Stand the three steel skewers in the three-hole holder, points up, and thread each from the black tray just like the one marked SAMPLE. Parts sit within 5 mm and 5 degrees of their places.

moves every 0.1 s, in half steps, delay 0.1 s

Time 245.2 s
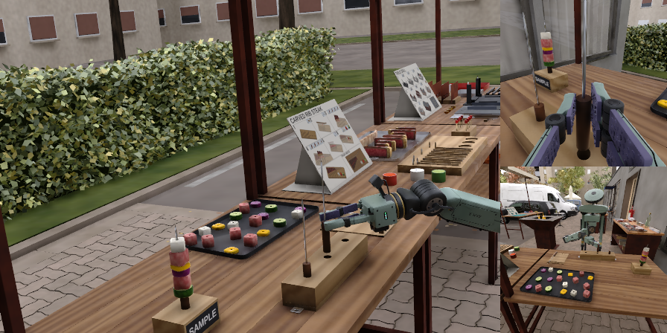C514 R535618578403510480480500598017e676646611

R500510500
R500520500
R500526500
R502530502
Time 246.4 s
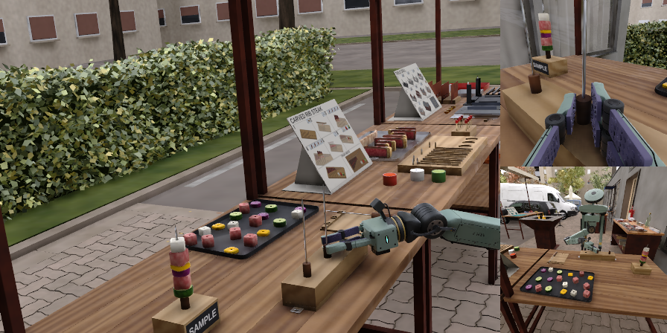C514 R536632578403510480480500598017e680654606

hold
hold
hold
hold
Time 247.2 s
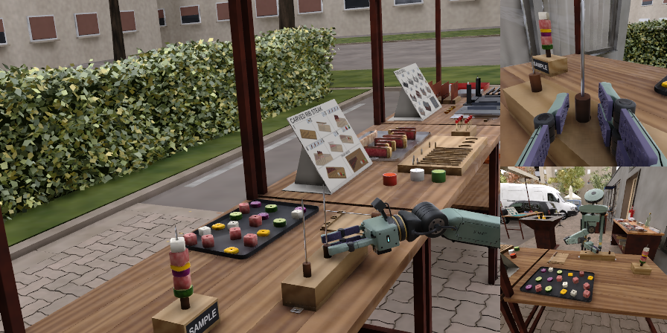C514 R539632579403513480480501598034e683651606

R571472544495510475500
R562476565494512467500e559386514
R544484578493512463500e538380517
R531488587493514461500e518390517
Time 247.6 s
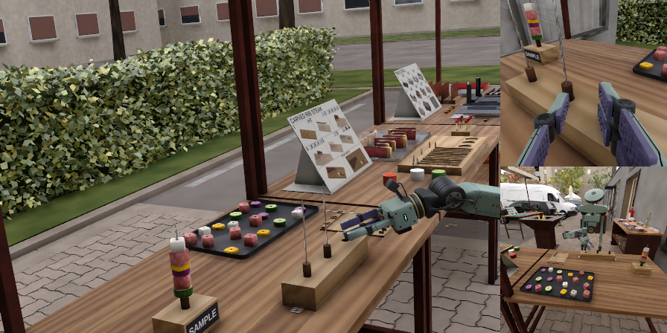C514 R551627589405529487488507599034e694638607

R525488586493514461500e502404514
R525490584495514461500e492414513
R525492582495514461500
R525496582495514461500
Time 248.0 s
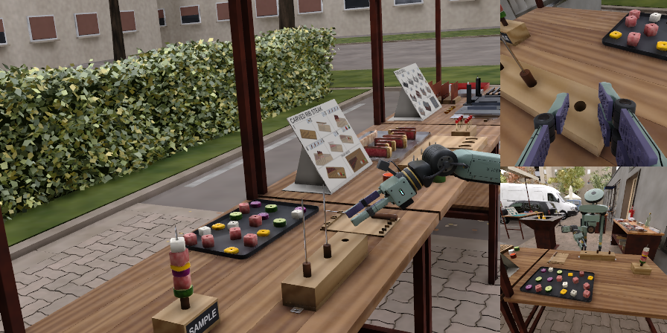C514 R557625608417556494502513599034e695614611

R527496584493514461500
R526502580493514461500
R525504582495514461500
R526508578495514461500
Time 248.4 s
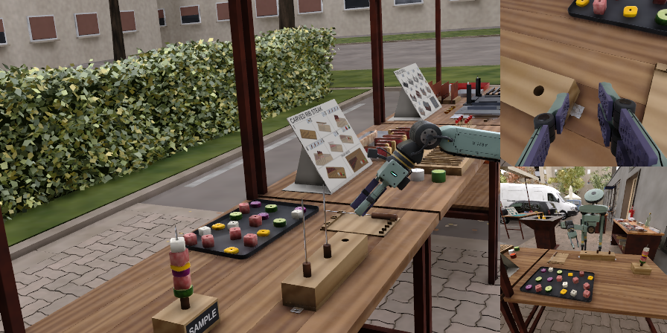C514 R562625625436577498516516598034e688600613

R526510576495514461500
R526514578495516461500
R524514576495514461500
R526516576495514461500
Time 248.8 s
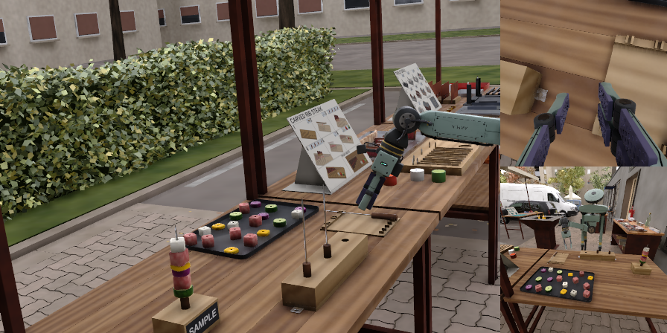C514 R567627641459591499529514595034e677590614

R526516574495514461500
R526518576495516461500
R524518576495516461500
R525518574495514461500
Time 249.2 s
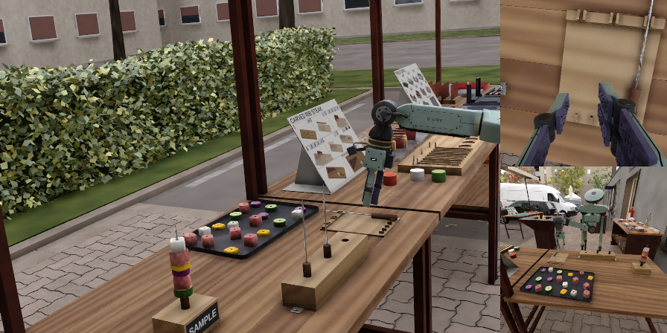C514 R573631657485599497542509590034e660585615

R523516570497512463500
R520514559498510467500
R515512542499508476500
R509508525500506486500
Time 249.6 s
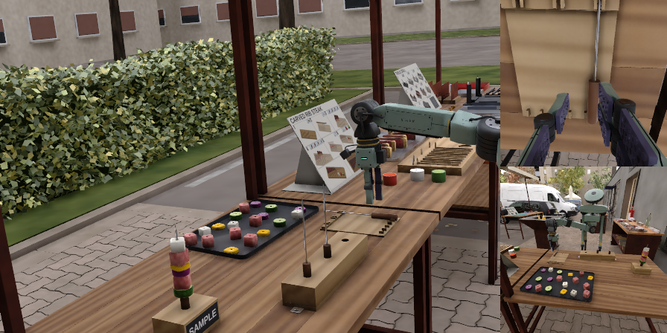C514 R577633668506600494549502587034e642586615

R504504513
R501504504502500498500
hold
hold
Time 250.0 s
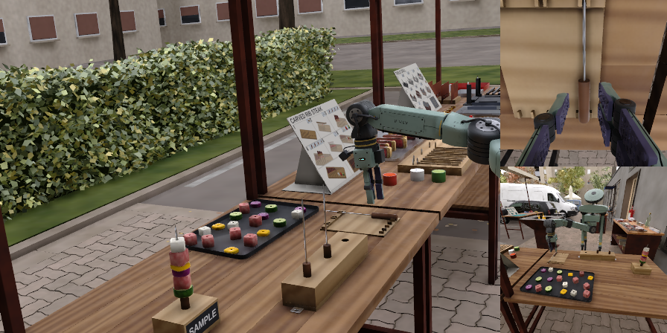C514 R577633670509599494551500586034e639586614

R500518502
R500536502500498500500
R502550500
R500550500500498500500
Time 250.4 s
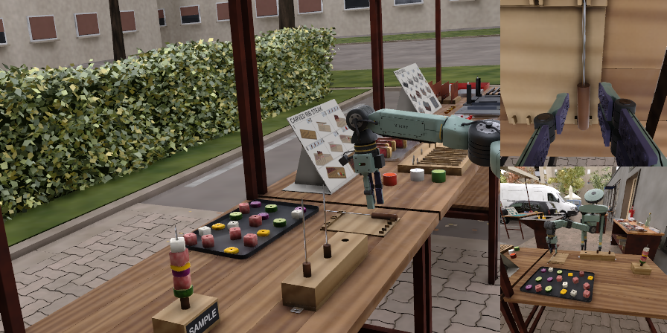C514 R577638670509599495550500587034e640588615

R500540500
R498528500
R500514500
hold
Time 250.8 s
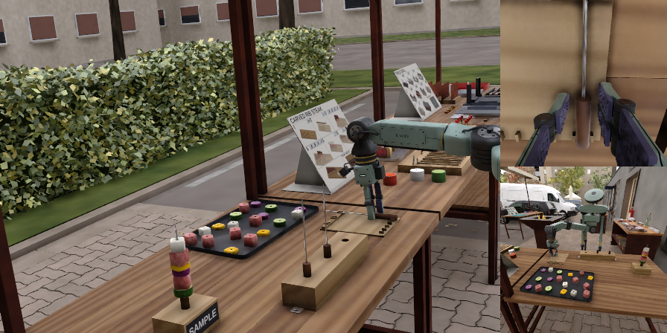C514 R577646670509599495549500587034e642591616

hold
R500502500500500500466
hold
hold
hold
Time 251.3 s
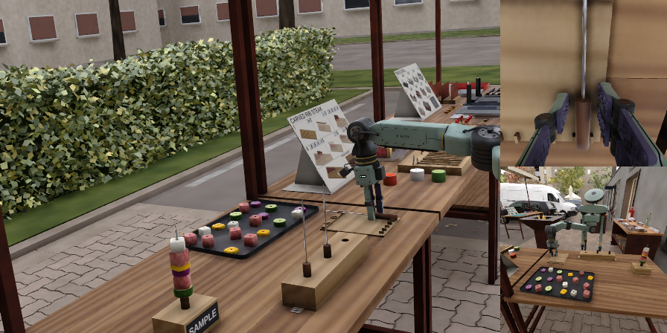C514 R577646670509599495549500587031e642591616

hold
R500500500
hold
hold
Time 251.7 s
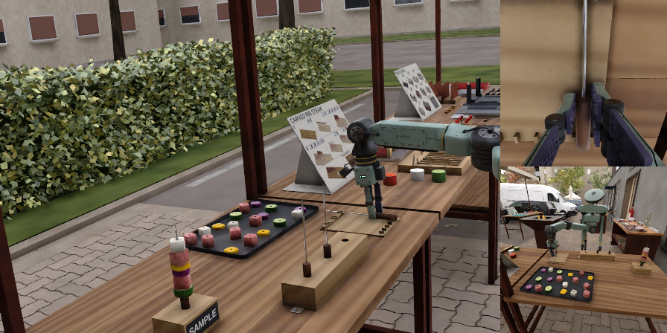C514 R577646670509599495549500587017e642591616

hold
hold
R500472500501496508500
R498444498502494516500
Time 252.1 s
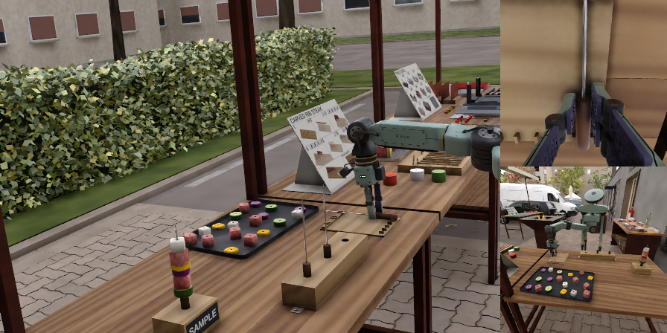C514 R577646670509599495549500587017e642591616

R493420489505490527500
R489418478506488533500
R484426466505486537500
R480440453505486539500
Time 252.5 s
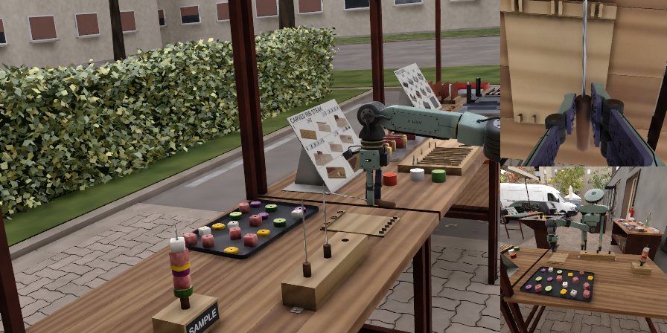C514 R576632668492600498543505590017e652586616

R473456442505486539500
R470466434503486539500
R469474429503486539500
R469478427505486539500
